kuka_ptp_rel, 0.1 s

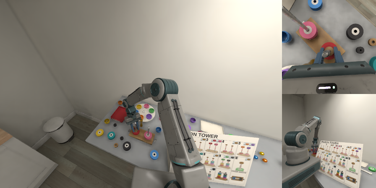R joints -17 55 26 93 -21 66 17, 430 259 56, -38 -26 -89, -57 82 0, 29. Torso joints 610. Base. Camera 7 161 780, 75 10 -65, 13 -99 0

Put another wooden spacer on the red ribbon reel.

PTP_REL {A1 0.07, A2 -0.05, A3 -0.02, A4 0.08, A5 0.03, A6 -0.04, A7 0.01}
GRIP(41.7)
